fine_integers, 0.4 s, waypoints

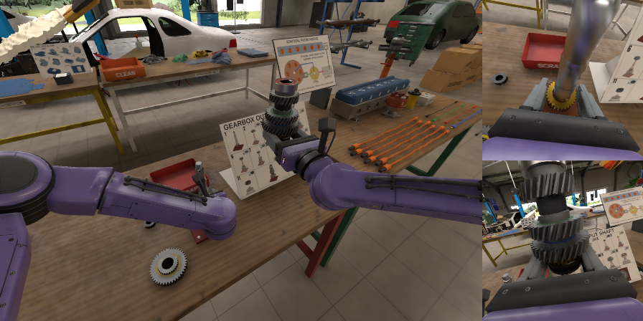R 598 -73 356, 91 40 2, 40 -92 0, 58. L 577 141 123, 76 37 -53, 43 -90 0, 56. Base. Camera 141 3 618, 78 3 -62, 4 -100 0
59777,-7264,35583,-19664,-4137,-20145,5751,57665,14143,12321,-25095,-5719,-13902,5578,0,0,0

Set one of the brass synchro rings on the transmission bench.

59385,-7279,36158,-19520,-4123,-20279,4300,57367,14100,22582,-25099,-5713,-13921,4565,27,-1,0
